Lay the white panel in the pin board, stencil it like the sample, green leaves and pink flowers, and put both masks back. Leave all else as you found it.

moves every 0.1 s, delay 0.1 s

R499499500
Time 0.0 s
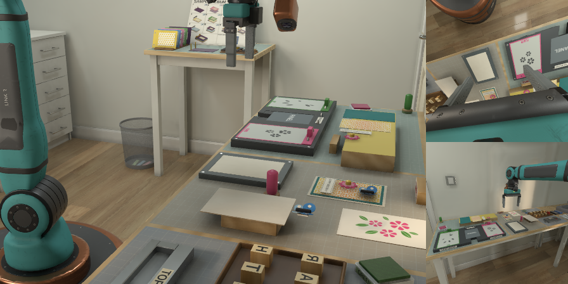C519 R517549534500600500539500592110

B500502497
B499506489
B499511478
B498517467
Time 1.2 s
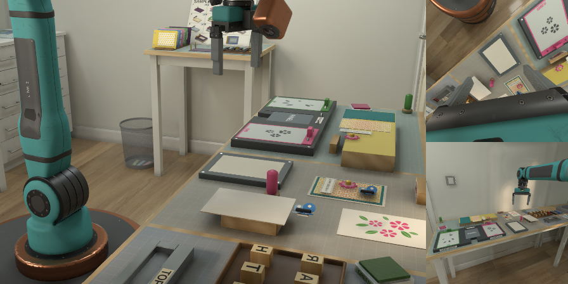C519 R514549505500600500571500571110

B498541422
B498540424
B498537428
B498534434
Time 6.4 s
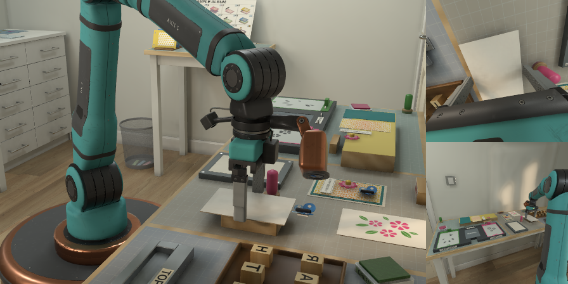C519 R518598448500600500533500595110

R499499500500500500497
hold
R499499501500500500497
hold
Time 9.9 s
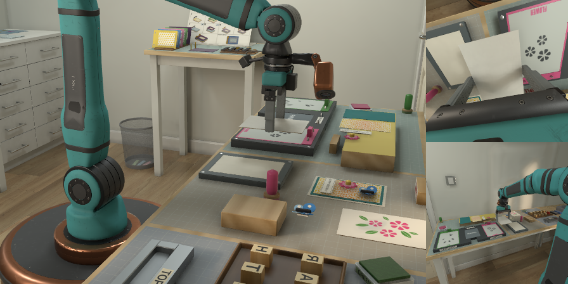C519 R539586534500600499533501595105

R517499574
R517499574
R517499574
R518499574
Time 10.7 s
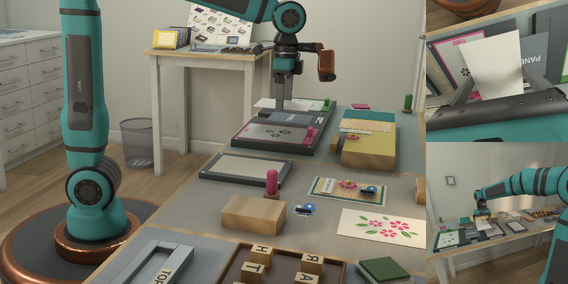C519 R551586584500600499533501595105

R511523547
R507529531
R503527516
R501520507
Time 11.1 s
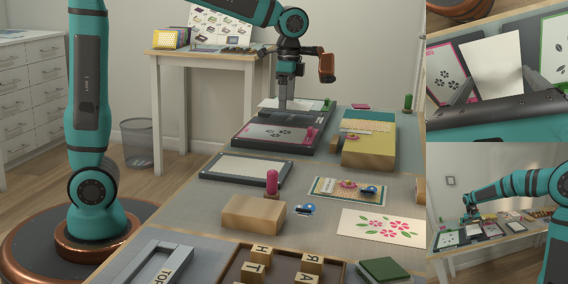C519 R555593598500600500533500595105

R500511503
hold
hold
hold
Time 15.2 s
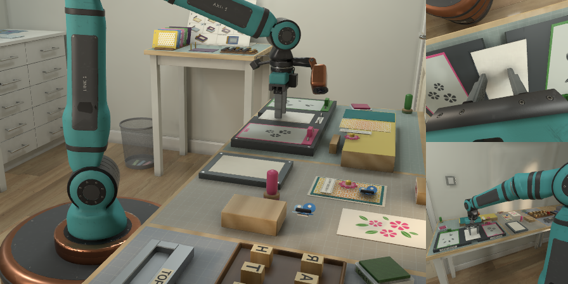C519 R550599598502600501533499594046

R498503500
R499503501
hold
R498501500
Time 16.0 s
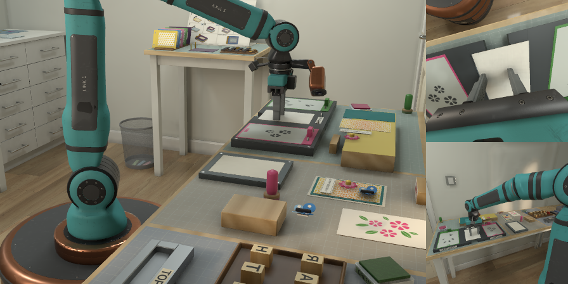C519 R549600597501600501533499594046

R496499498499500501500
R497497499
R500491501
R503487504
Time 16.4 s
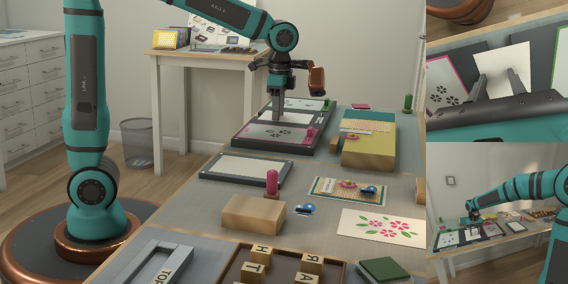C519 R549600597501600500533499594046

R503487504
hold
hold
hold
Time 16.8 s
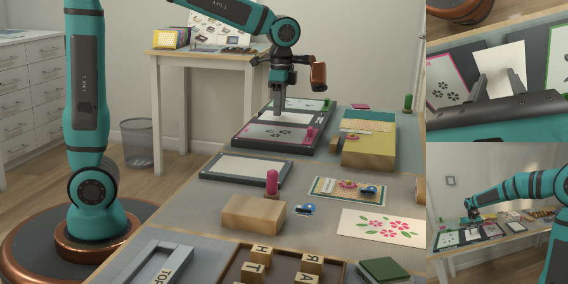C519 R550597598500600500533500594046

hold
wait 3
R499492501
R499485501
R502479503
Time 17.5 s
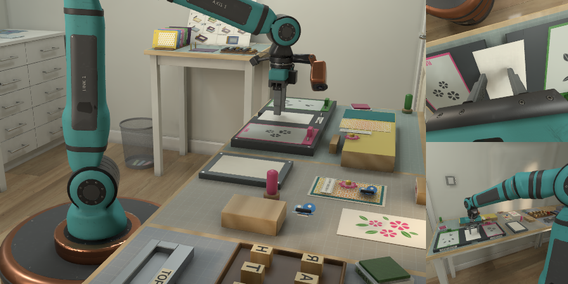C519 R550595598500600500533500594046

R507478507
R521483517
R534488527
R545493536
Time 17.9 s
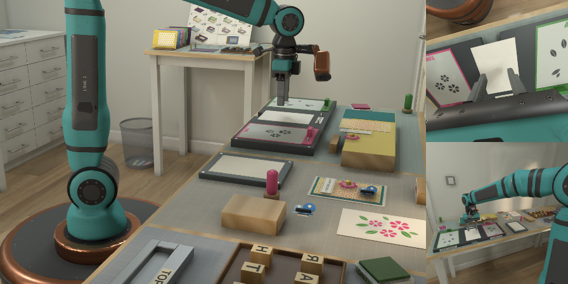C519 R553590601501600500533500594046

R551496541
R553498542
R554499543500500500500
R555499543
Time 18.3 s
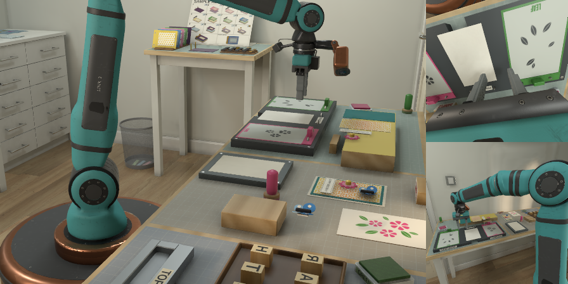C519 R570589613500600500533500594046

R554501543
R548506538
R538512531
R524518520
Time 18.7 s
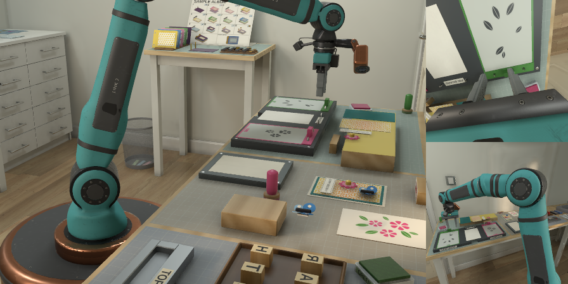C519 R588591627500600499533501594046

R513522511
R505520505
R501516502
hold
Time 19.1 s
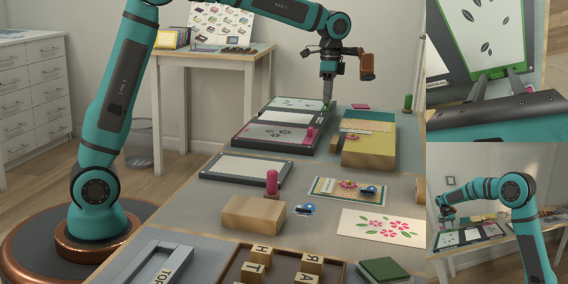C519 R592597630500600500533500594046

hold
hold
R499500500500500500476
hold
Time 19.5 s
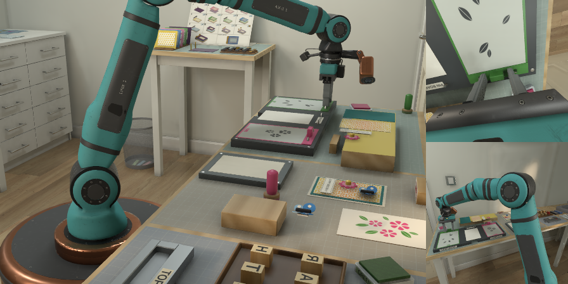C519 R592599630500600500533500594037

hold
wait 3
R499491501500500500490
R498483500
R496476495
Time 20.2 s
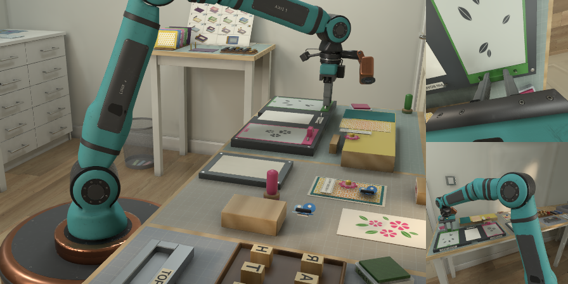C519 R592598630500600500533500594027

R493476486
R488481469
R482488452
R477494439
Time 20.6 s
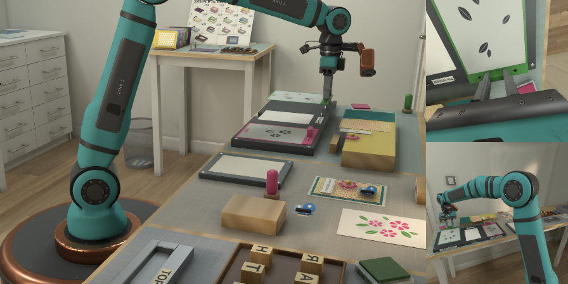C519 R590591624500600500533500594027

R474497434
R474499433
R475501436
R480507448
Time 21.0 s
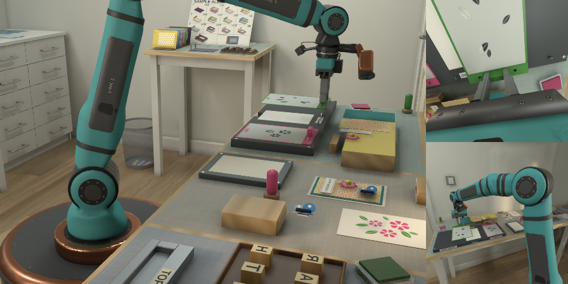C519 R582591603500600501533499594027

R486513464
R492516480
R496517491
R498513497
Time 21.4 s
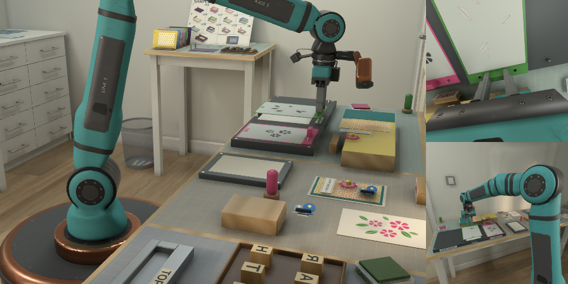C519 R578595591500600500533500594027

R498511500
hold
R499503501
hold
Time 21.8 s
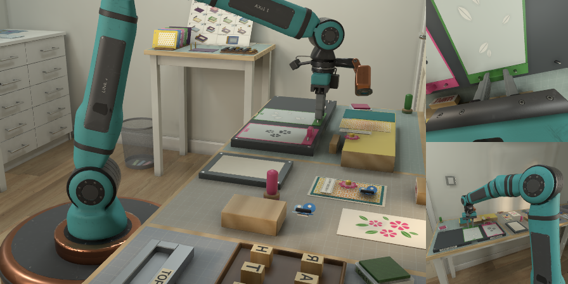C519 R578599591500600500533500594027

hold
R499500500500500500519
hold
hold
hold
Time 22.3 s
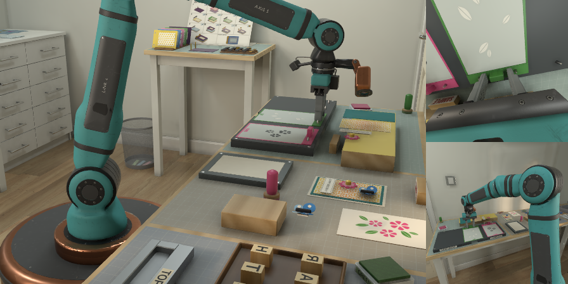C519 R578599591500600500533500594046

R499494501
R499487501
R501476502500501499500
R506466504500504499500
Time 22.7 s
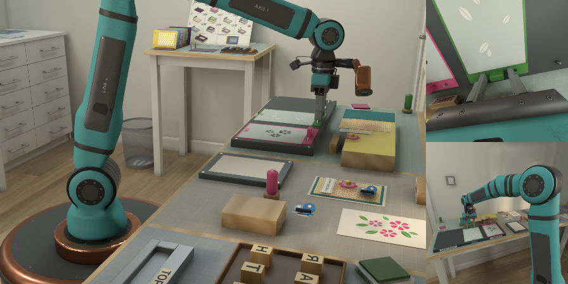C519 R578598591500600500533500594046

R517463510500510500500
R532468517500519500500
R546478524500526500500
R556487529500532500500
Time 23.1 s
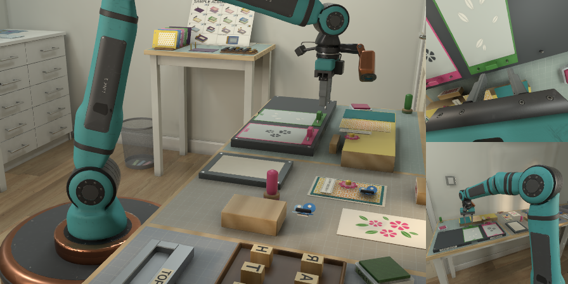C519 R584587594500600500545500589046

R560493532500535500500
R562497533500536500500
R563499533500536500500
R563499534500536500500
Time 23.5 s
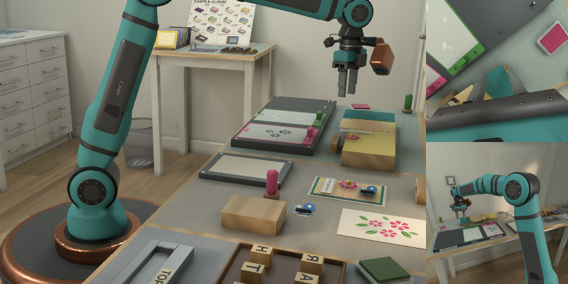C519 R601585603500600500572500570046

R564499533500537499500
R563499533500537499500
R563499534500536499500
R563499533500536500500
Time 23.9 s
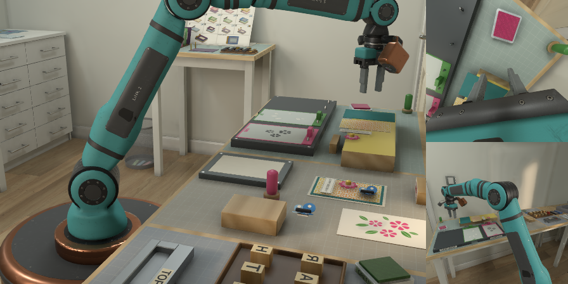C519 R622584613500600499593500536046

R563500533500536500500
R563500533500536499500
R558502531500534499500
R549504526501529499500
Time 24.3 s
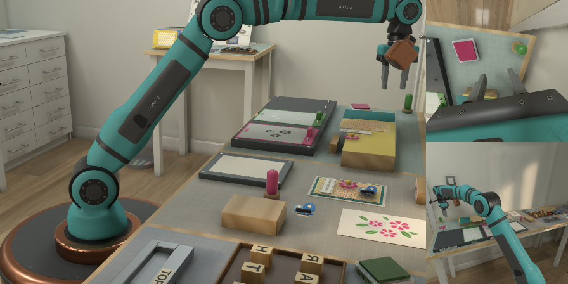C519 R645585625500600499600500491046

R536506519501521499500
R522507512501513499500
R511505507500507500500
hold
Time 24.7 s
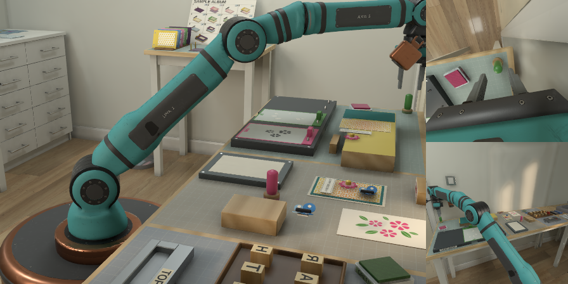C519 R656587631500600500595500468046

hold
hold
hold
R497507498
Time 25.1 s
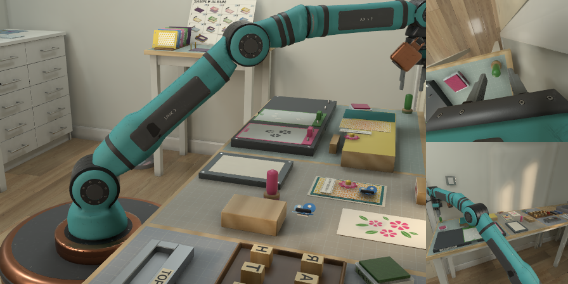C519 R657588632500600499594500467046

R495515497
R495526496
R496531498
R497528499
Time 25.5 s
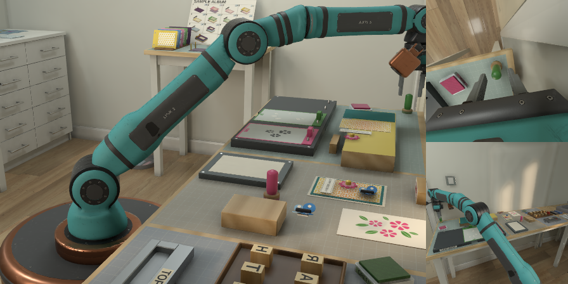C519 R656595630500600500594500467046

R498521500
hold
R499504500
hold
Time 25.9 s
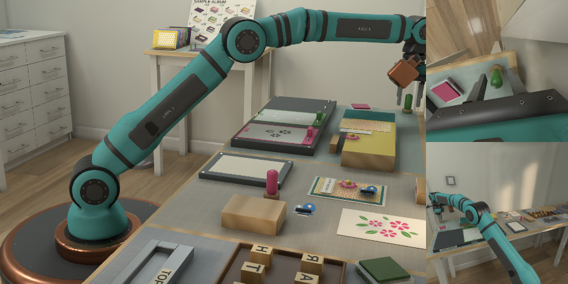C519 R656600630500600500594500467046

R499499500500500500467
R499499501
hold
hold
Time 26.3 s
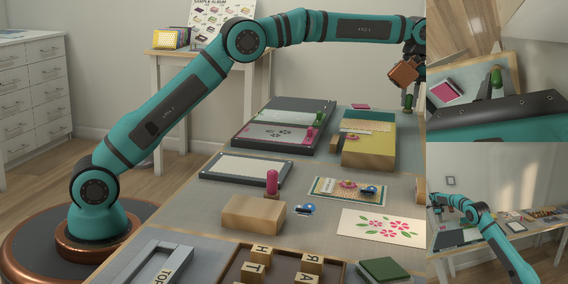C519 R656600630500600500594500467021

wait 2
R499490500
R498480500
R497464498
R496454494
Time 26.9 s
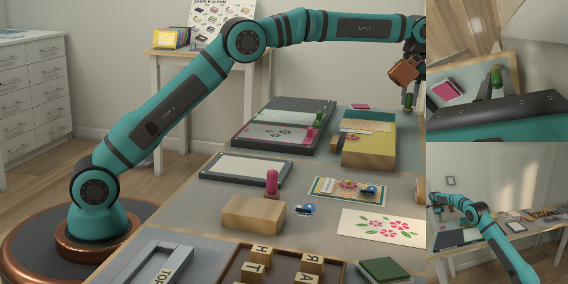C519 R656597630500600500594500467021

R491454481
R485463466
R478476450
R473486440
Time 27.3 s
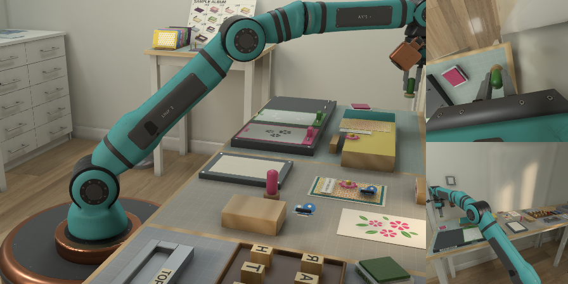C519 R654584623500600500594500467021

R471493435
R470497432
R470498431
R469498430
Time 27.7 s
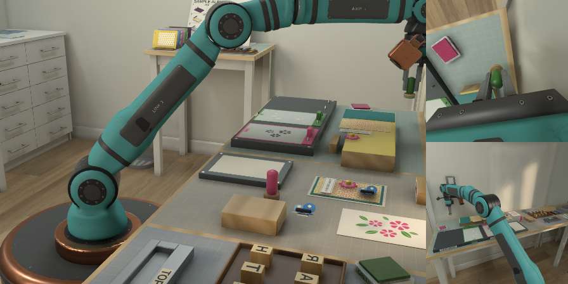C519 R645582603500600500594500467021

R469498430
R469498430
R470498431
R470498431
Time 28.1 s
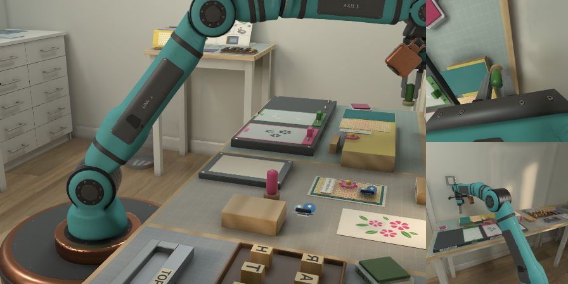C519 R637582583500600500594500467021

R470498431
R469498430
R469498430
R470498430
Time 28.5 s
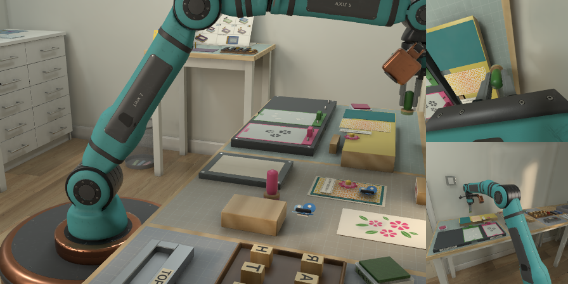C519 R627582558500600500594500467021

R470499431
R470498431
R470498431
R470498431
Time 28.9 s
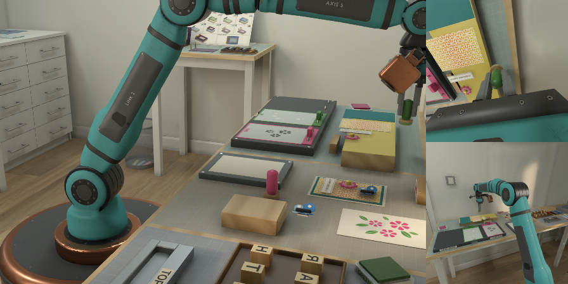C519 R619582538500600500594500467021

R470498431
R469498431
R469498430
R469498430
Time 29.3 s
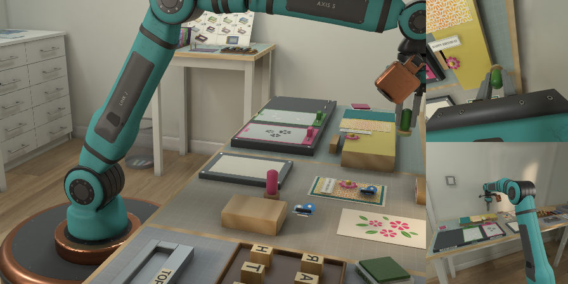C519 R610582516500600500594500467021

R470498430
R470498431
R470499431
R470498431
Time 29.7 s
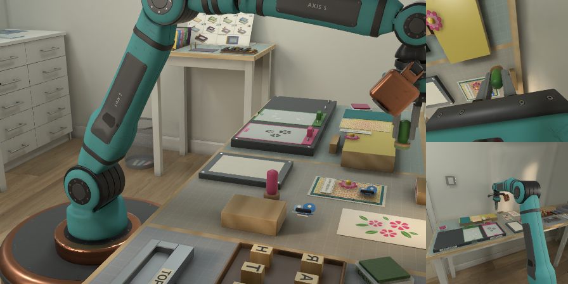C519 R599582490500600500594500467021

R470498430
R470498430
R469499430
R469499431
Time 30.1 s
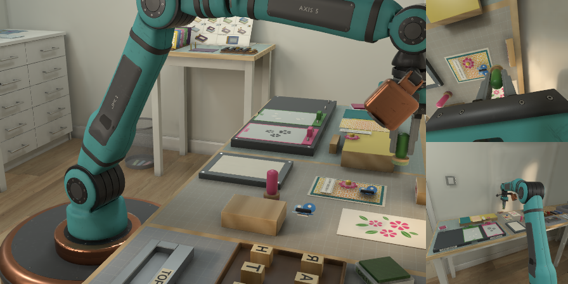C519 R590582468500600500594500467021

R469498431
R470498431
R470498430
R470499430
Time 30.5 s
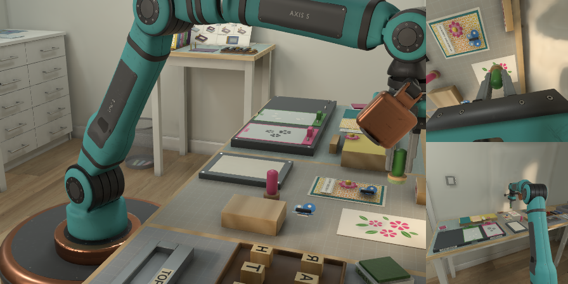C519 R581582445500600500594500467021

R469498431
R469499431
R470500431
R471504433
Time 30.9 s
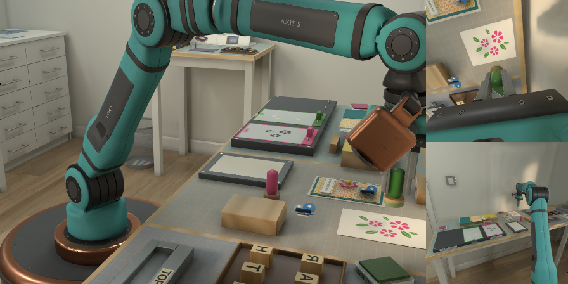C519 R572582423500600500594500467021

R476511445
R481517459
R488518476
R493514487
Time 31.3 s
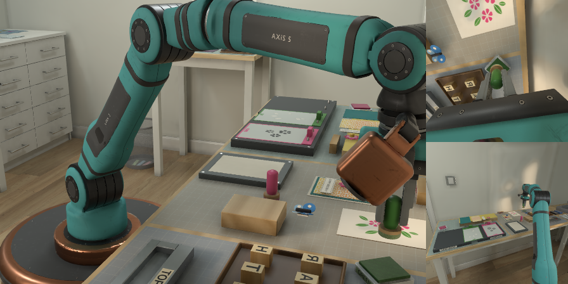C519 R565586405500600500594500467021

R497509496
hold
hold
hold
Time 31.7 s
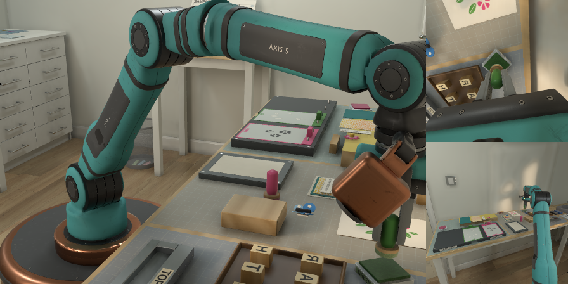C519 R564590403500600500594500467021

hold
R499504501
R499509501
R499513501
R499514501
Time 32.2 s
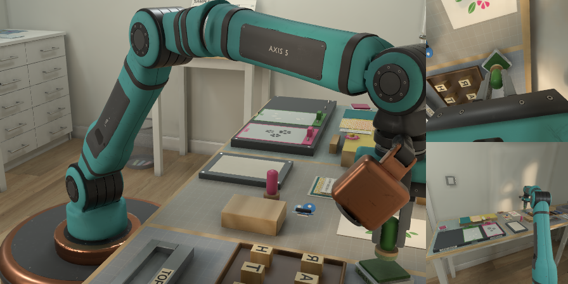C519 R564592403500600499594500467021

R499512501
R499509501
hold
hold
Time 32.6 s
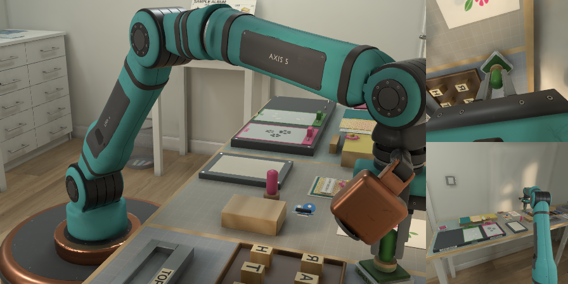C519 R564596403500600499594500467021

hold
R499500501
R499493501
R499483502
R498469507
R498460516
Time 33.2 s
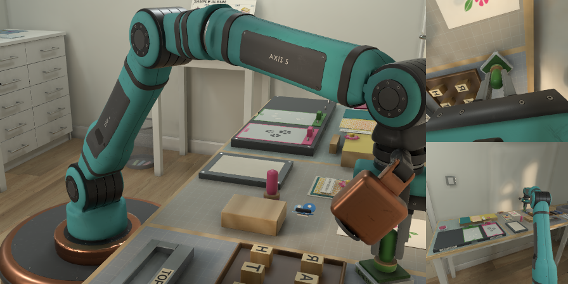C519 R564594404500600500594500467021

R499463533
R500472549
R500483562
R499491570
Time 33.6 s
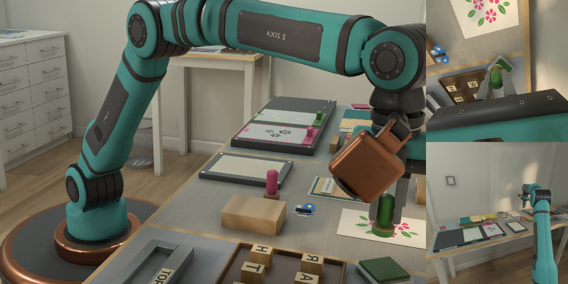C519 R564583414500600499594500467021

R500496574
R499498576
R500499576
R499499576
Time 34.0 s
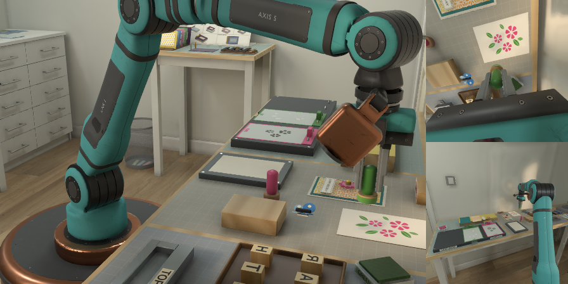C519 R564582437500600499594500467021

R500498576
R500498576
R500498576
R499498576
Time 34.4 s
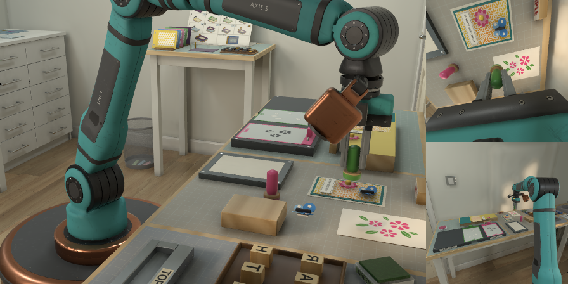C519 R565582461500600499594500467021

R499498576
R500498576
R500498576
R500499576
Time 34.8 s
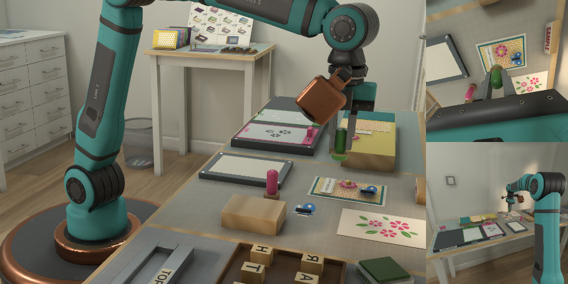C519 R565582486500600499594500467021

R500499576
R500498576
R500498576
R499498576
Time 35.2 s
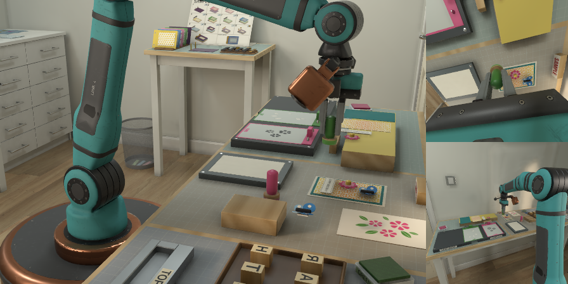C519 R565582507500600499594500467021

R499498576
R500499576
R500499576
R500499576
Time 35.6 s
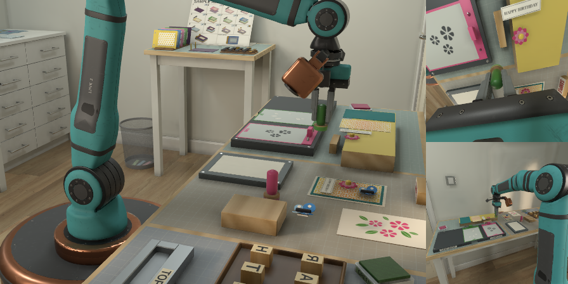C519 R565582534500600499594500467021

R500499576
R500498576
R500498576
R501499576
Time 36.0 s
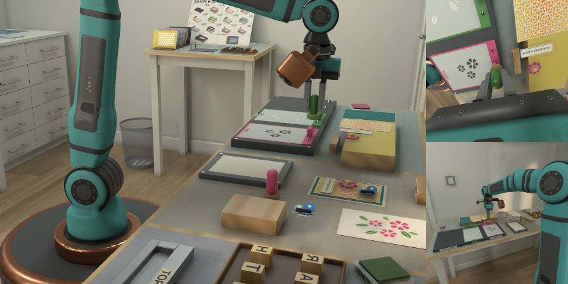C519 R565582555500600499594500467021

R501500576
R501502573
R500511563
R500521551
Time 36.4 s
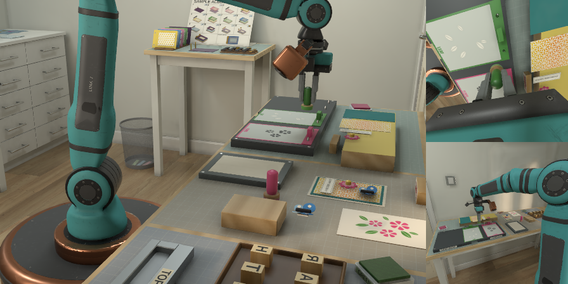C519 R566583582500600499594500467021

R500528533
R500529519
R500523508
R499516503
